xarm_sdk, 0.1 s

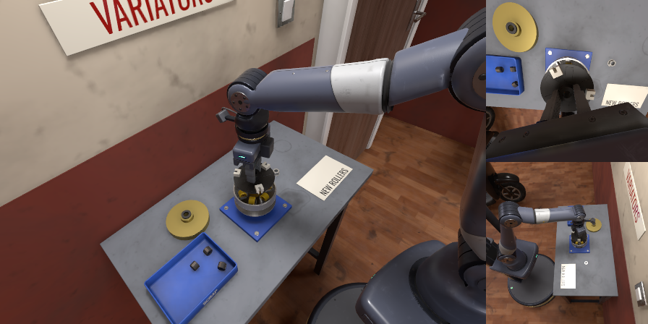R 480 241 159, 0 0 -100, 59 -80 0, 27. Camera 108 459 631, 63 -32 -71, -51 -86 -6
arm.set_servo_cartesian([479.5, 240.6, 158.6, -180.0, -0.1, 36.4])
arm.set_gripper_position(211)

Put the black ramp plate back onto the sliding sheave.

arm.set_servo_cartesian([479.6, 240.2, 152.9, -180.0, -0.1, 35.9])
arm.set_gripper_position(136)
